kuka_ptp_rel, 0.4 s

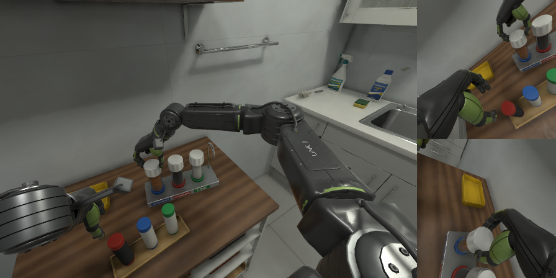R joints 92 37 -97 81 96 -48 -9, 586 -114 173, 2 -2 -100, 62 79 0, 51, tips 17 13 124, 24 79 125, 7 79 125, -10 42 56, -22 41 51. L joints 90 31 -86 128 56 -96 93, 415 60 213, 0 0 -100, -100 0 0, 47, tips 15 -16 124, 24 -77 125, 7 -78 125, -10 -40 66, -21 -39 60. Torso joints 392. Base. Head -32 36. Camera 96 -47 616, 68 -43 -59, -53 -85 0

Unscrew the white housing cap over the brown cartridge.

R: PTP_REL {A1 -9.43, A2 -9.76, A3 19.65, A4 -22.14, A5 9.59, A6 -26.46, A7 -47.30}
R: GRIP(36.1)
L: PTP_REL {A1 -0.16, A2 -0.01, A3 -0.16, A4 0.08, A5 -0.26, A6 0.04, A7 0.13}
L: GRIP(47.1)
SET_torso({t1 1.6})
